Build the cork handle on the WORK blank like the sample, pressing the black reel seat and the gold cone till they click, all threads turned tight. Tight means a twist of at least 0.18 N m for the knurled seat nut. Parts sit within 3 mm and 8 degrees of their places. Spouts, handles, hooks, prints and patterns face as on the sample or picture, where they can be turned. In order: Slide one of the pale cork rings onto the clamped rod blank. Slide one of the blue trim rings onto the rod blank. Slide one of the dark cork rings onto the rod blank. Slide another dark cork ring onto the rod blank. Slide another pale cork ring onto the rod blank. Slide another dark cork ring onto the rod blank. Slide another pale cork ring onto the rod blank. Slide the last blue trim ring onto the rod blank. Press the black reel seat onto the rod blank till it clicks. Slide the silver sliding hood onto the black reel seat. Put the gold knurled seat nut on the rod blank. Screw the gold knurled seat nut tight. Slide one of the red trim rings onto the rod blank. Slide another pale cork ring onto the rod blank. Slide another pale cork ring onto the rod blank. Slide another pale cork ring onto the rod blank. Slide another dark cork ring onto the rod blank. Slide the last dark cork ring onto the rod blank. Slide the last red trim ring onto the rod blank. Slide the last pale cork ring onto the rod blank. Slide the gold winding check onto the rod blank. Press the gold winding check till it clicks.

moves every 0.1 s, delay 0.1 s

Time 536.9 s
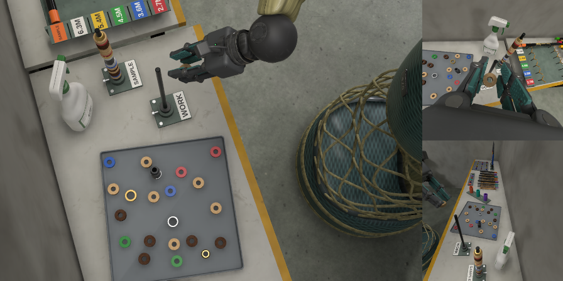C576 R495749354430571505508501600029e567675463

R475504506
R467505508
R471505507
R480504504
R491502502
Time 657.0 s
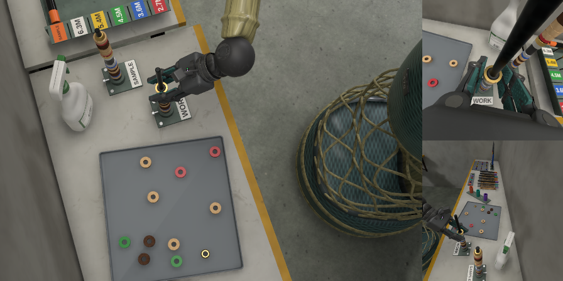C576 R479796357426567491489501599033e549734478

R519499498500497500500
R526499501499496500500
R525499502500497500500
R516499504500498500500
R505499506
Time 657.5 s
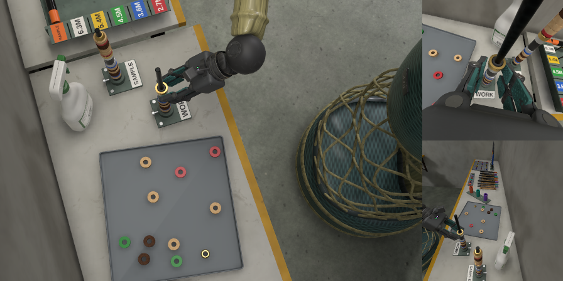C576 R487796358426567488485501599034e551734481

R492499505
R483500500
R484501497
R492501496500501500467
hold
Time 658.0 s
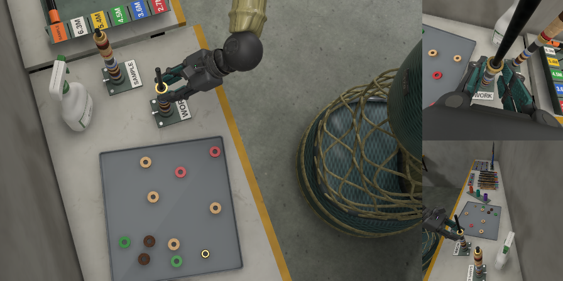C576 R484796358427567487483501599033e551734481

hold
hold
R501499500500501500500
R501499499500506500500
R501499499500512501500
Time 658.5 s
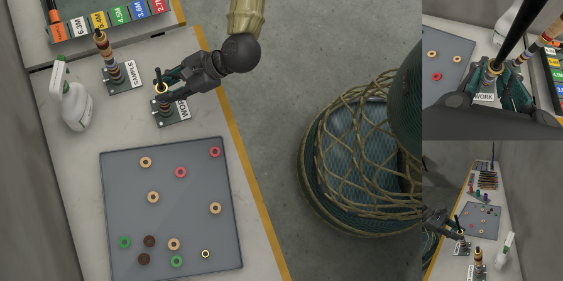C576 R484796358427567487484501599029e551734480

R501499498500517500500
R501499498500519500500
R500499498500520500500
R500499498500519500500
R500499498500516500500e487506476
